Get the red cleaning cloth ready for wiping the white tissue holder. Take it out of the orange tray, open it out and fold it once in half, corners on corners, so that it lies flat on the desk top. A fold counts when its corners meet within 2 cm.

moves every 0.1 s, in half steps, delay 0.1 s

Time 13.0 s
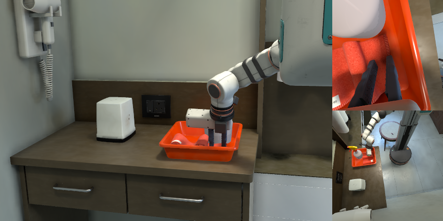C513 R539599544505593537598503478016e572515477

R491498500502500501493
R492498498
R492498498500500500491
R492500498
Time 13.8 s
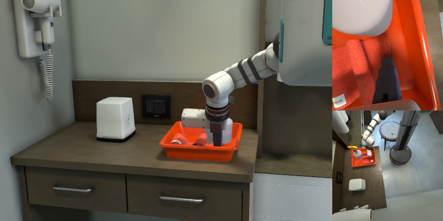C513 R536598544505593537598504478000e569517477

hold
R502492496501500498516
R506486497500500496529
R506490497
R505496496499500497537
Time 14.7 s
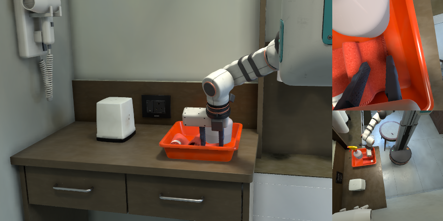C513 R538597544507593537598501478041e570516477

R499508497
R499502497
hold
hold
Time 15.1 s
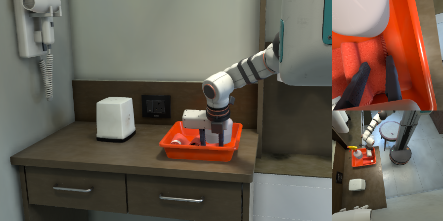C513 R538599544507593537598501478041e569517477

R496500498501500498491
R492498498501500498483
R491498500
R492500498500500500490
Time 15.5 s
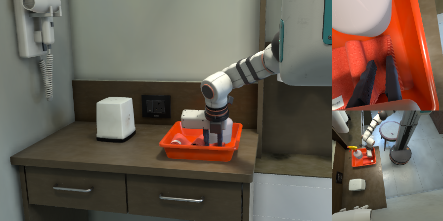C513 R536599544508593537598500478024e568517477

R492500498
R492500498500500500493
R491498500
R493498501500500500491
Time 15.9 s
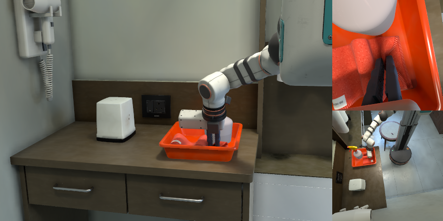C513 R534599545508593537598501478009e566518477

R493500501
R492500498
hold
hold
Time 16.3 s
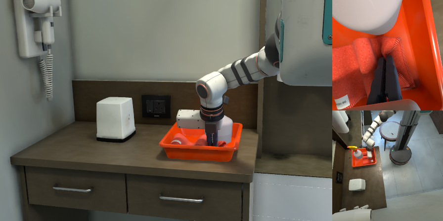C513 R533599545508593537598501478004e565518477

hold
R509498496500500500514
R519498494501500503531
R523498494
R524496492499500502540
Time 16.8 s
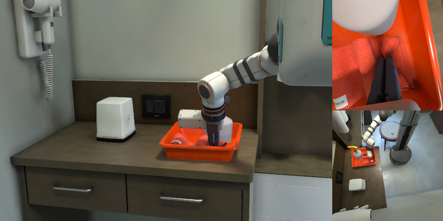C513 R536599545507593537598502478011e569517477

R522496491501500503530
R520498492
R512498495
hold
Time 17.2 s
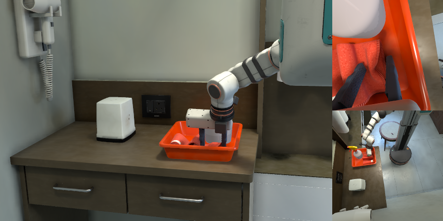C513 R540598543505593538598503478052e573514477

hold
R499504497499500502500
R497508496501500503500
R497506496501500503500
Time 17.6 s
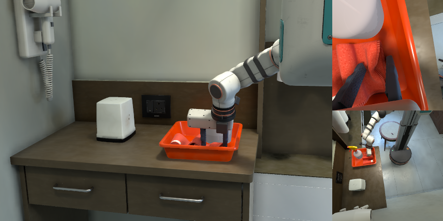C513 R540599543504593537598504478052e573515477

R499502497
hold
hold
R494500499501500498490
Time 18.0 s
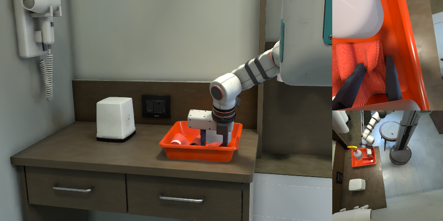C513 R540600543503593538597506478052e573515477

R486500502499500497480
R481500502
R482500500499500497471
R487500500
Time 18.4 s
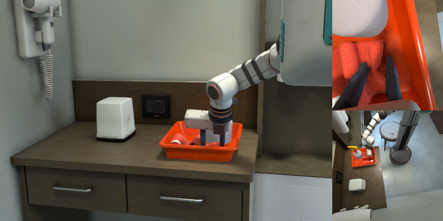C513 R537599544503593537597505478024e570517477

R486502502499500497489
R483502502
R484502501501500498489
R484502501
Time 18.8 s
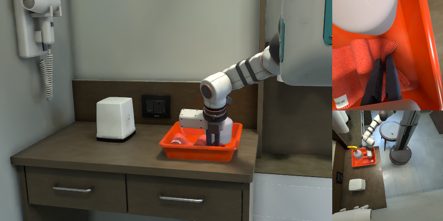C513 R534599545504593537598504478008e566518477

R484502501
R489502499
R494502499
hold
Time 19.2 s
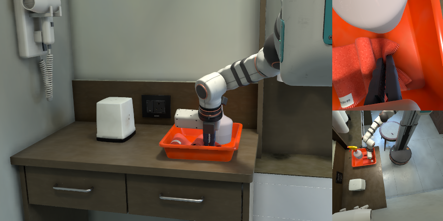C513 R531599546505593538598504478006e563519476

hold
hold
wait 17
R480470499498500495500
R462438500497502489500
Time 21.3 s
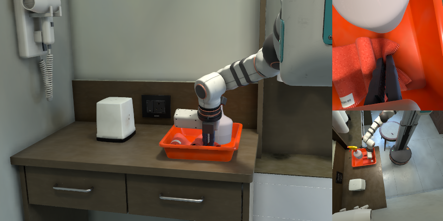C513 R530598545505593537598503478006e563518477

R453422500497502489500
R451420499499502493500
R451414499500502500500
R451410499502504505500
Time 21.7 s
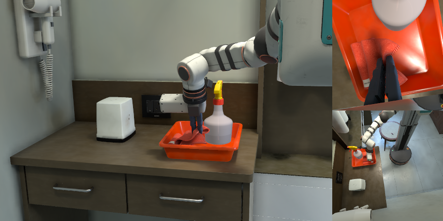C513 R519582546511593536597498477006e558514479

R450408501503502511500
R447408502504502513500
R445408501503502515500
R443408502504502518500
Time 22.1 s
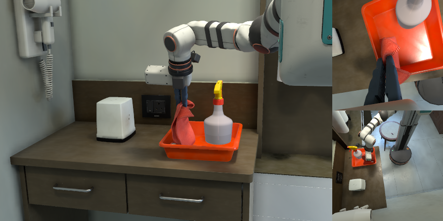C513 R508561547503592538597507476006e555508481

R440408503508502524500
R440410503509504530500
R439408504508504531500
R437410504509502534500
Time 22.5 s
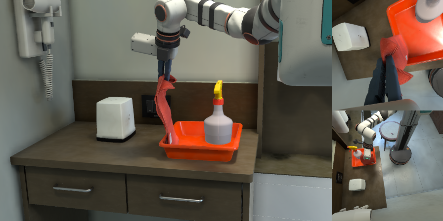C513 R495541548487589543593526474006e551504482

R435422504511502535500
R434436506512502533500
R433452508512502533500
R432466510513502536500
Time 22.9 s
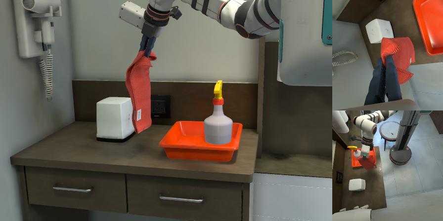C513 R480525550466580549583550475006e547502482

R429476511513500536500
R429478511513500536500
R430478509513502536500
R433476508513502536500
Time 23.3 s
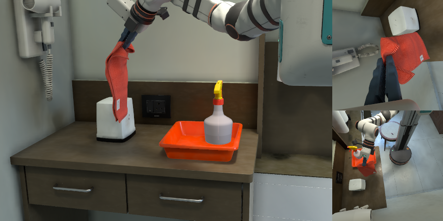C513 R464519552447564556566572480006e541504480

R433476508514500534500
R433476508515500537500
R433476508515502537500
R440476507512502533500
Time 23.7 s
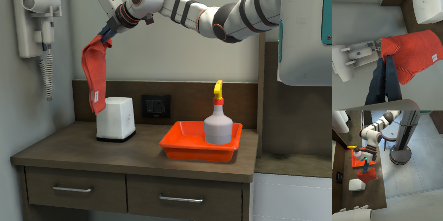C513 R449514555433543561544589486005e533504477

R465486502510502521500
R489496499
hold
hold
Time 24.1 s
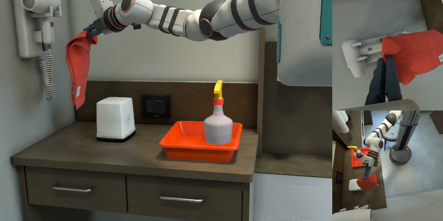C513 R442512556429531563533594491005e529502475

hold
hold
R504498493
hold
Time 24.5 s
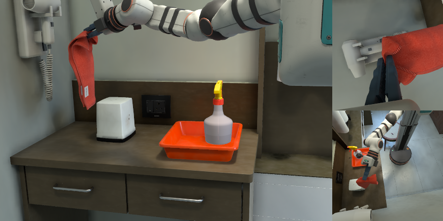C513 R442512556429532563533594491005e529502475

R504498493499500502500
hold
hold
hold
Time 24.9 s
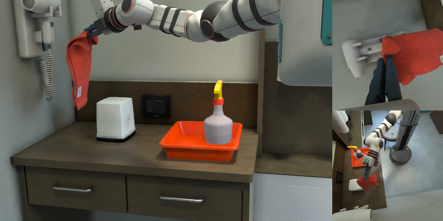C513 R442512556429532563533594490005e529503475

hold
hold
hold
hold
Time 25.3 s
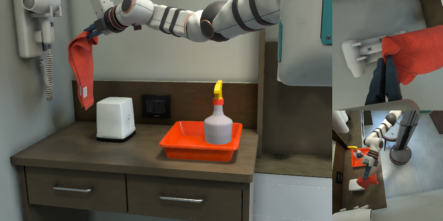C513 R442512556429532563533594490005e529503475

R502500496
R502510496e500512500
R503522495e502528501
R503534495e502538501
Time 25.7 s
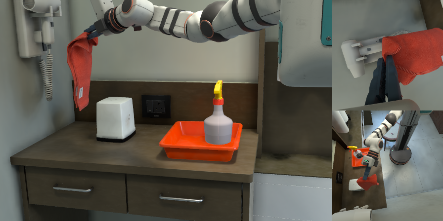C513 R442514556429532563533594490005e529506475

R502544496e500542500
R502552496e498546499
R502548496e500546500
R503540495e500544500
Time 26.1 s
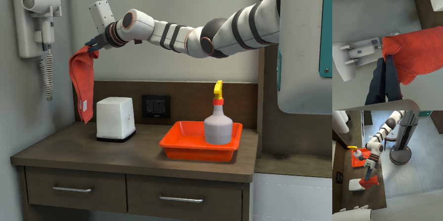C513 R442525556429532563533594490005e529516475

R503536495e502540501
R503536495e500538500
R503534495e500538500
R502532496e500538500
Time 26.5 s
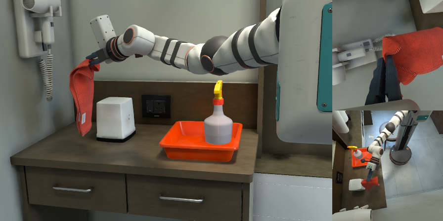C513 R442534556429532563533594490005e529525475

R502536496e500540500
R502538496e500540500
R503536495e500540500
R503534495e500538500
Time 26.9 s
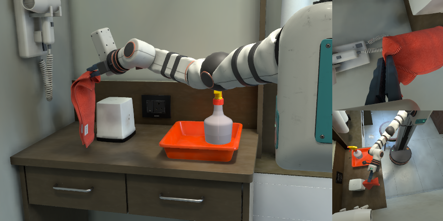C513 R442543556429532563533594490005e529533475

R502530496e500536500
R502522496e499536502
R503510495
hold
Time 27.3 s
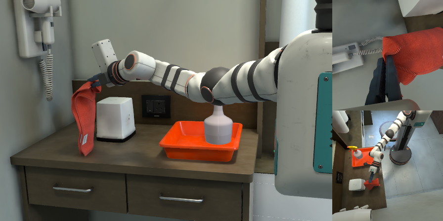C513 R442550556429532563533594490005e529540476

R503496495
hold
hold
hold
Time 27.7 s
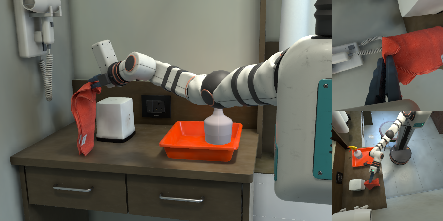C513 R442550556429532563533594490005e529540476

hold
hold
R518524491497498489500
R536550487493498478500
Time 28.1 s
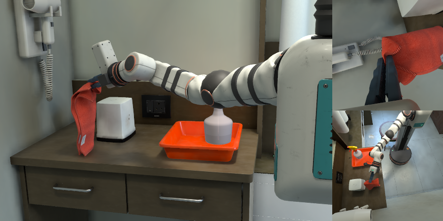C513 R444552555430535562537592489005e531541476

R543556486492498476500
R543556486491498475500
R543556486491498475500
R542558484489498474500
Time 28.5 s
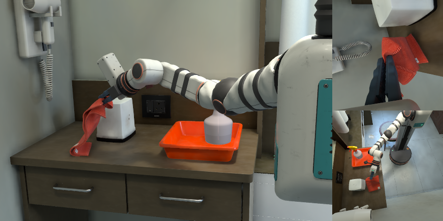C513 R453565553437551559553583485005e537546477

R545556483490498472500
R547554484490498472500
R548552482488498471500
R549552480489498469500
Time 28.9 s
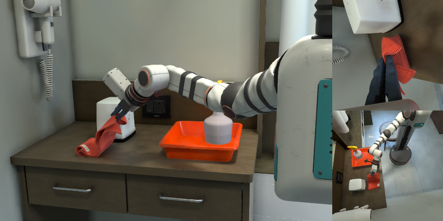C513 R463577550449567553569569479005e542548478

R549550480489498469500
R550550481489500469500
R550550481489500469500
R549550480489500469500
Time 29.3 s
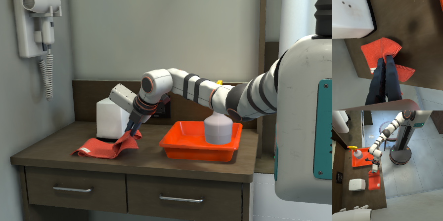C513 R473589546465581547583550475005e544549478

R550548478489498469500
R547544479490498472500
R529526488493500483500
R512508495
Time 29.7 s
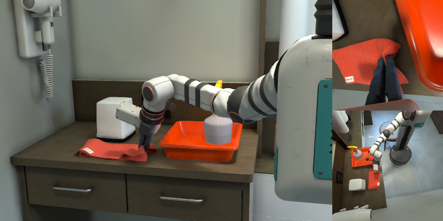C513 R482598543481589541591532473005e544550478

hold
hold
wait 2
R500498500
hold
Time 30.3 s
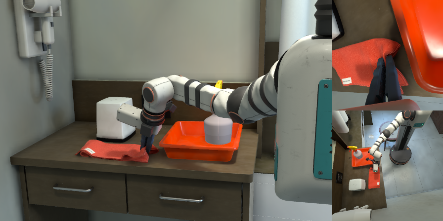C513 R482598543481589541591532473005e544550478

hold
hold
R512498495497500492500
R521498490494500486500
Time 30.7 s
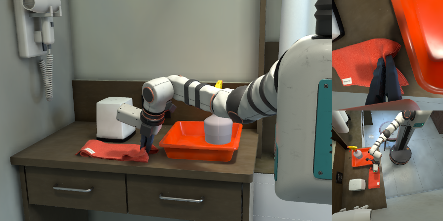C513 R483598543483590540592529473005e544550478

R515496492494500490500
hold
hold
hold
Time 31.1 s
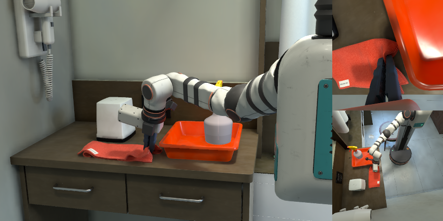C513 R485598542487592538593525472005e543549478

R477466506506500514500
R455432513512500529500
R451420515513500531500
R451420515512502533500
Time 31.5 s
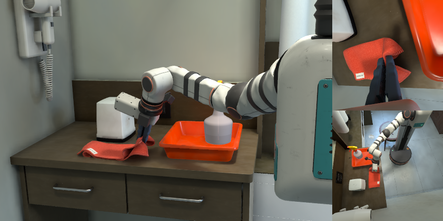C513 R477587545472586544587541474005e544547479

R449420516514502534500
R451420517514500534500
R452422514513500531500
R453424512513502531500
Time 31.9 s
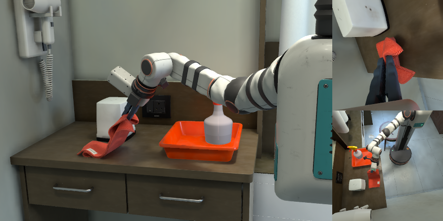C513 R466569549453572551574563478005e542544480

R455424513511502531500
R456424511511500531500
R456426511511500531500
R460430511510500528500
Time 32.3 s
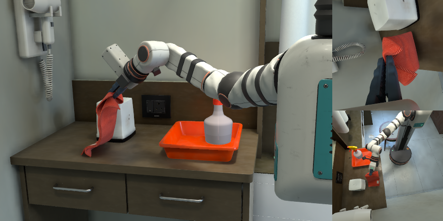C513 R456553552439556556557580483005e538541479

R478456504507502517500
hold
R501498498501500503500
hold
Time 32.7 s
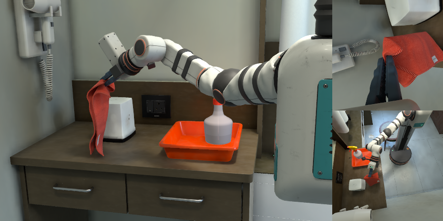C513 R453548553435549558551585485005e536540479

R502498496
hold
hold
hold
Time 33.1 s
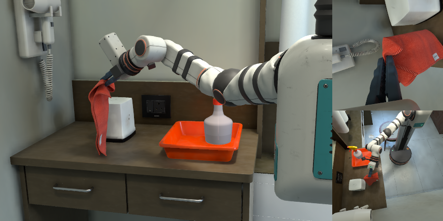C513 R453548553435549558551585485005e537540479

hold
R502498496502500501500
hold
hold
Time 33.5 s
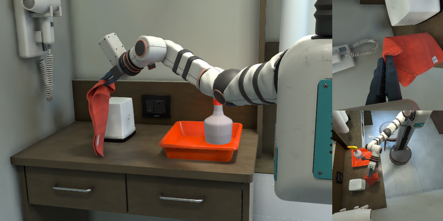C513 R453548553435549558551585485005e537540479

hold
hold
hold
hold
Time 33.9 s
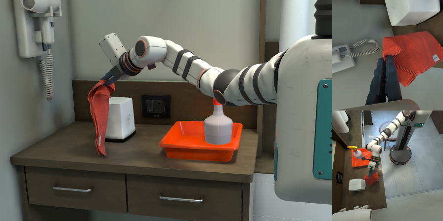C513 R453548553435549558551585485005e537540479

hold
hold
hold
hold
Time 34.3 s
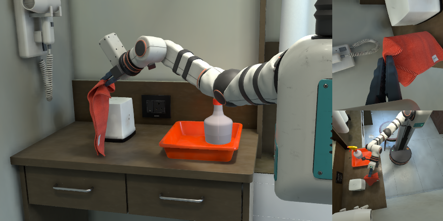C513 R453548553435549558551585485005e537540479

hold
hold
hold
hold
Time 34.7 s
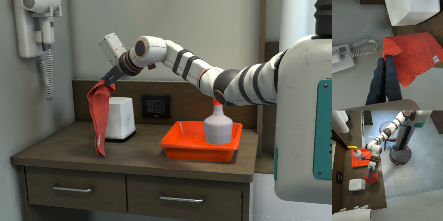C513 R453548553435549558551585485005e537540479

hold
hold
hold
hold
